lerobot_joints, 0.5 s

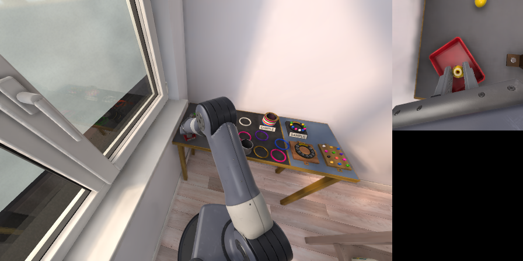R joints -37 59 75 -26 20 -140, 582 347 33, 47 16 -87, 33 -95 0, 23. Torso joints 490. Camera 18 172 733, 64 14 -75, 22 -98 0
{"j1.pos": -36.7, "j2.pos": 58.6, "j3.pos": 74.6, "j4.pos": -25.9, "j5.pos": 20.3, "j6.pos": -140.1, "grip.pos": 20, "t1.pos": 489.8}

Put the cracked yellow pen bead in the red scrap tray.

{"j1.pos": -36.6, "j2.pos": 59.9, "j3.pos": 74.3, "j4.pos": -26.9, "j5.pos": 19.4, "j6.pos": -139.1, "grip.pos": 34, "t1.pos": 489.8}
